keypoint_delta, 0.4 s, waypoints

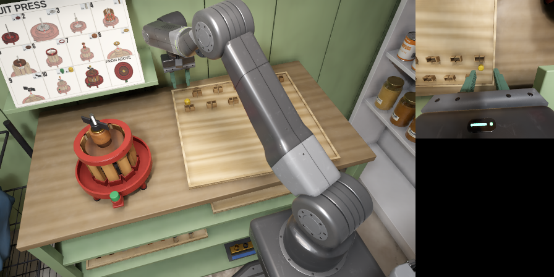R -132 687 881, 0 100 0, -97 0 -25, 40. Base. Camera 833, -4 75 66, 100 5 0

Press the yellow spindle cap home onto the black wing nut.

R508578541504499502495499500 B500500500
